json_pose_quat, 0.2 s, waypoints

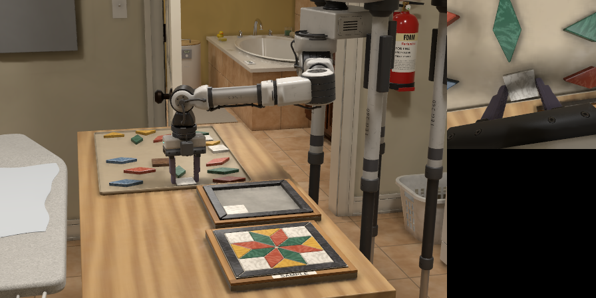R 763 174 23, 0 0 -100, -98 19 0, 53. Base. Camera 1436 1832 655, -41 -86 -29, -90 43 0
{"arm": {"position": [0.763, 0.174, 0.023], "rotation": [0.001, -0.638, 0.770, 0.001], "gripper": 0.053}, "base": [0.000, 0.000, 0.000]}

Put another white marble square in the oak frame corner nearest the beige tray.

{"arm": {"position": [0.763, 0.174, 0.029], "gripper": 0.047}}
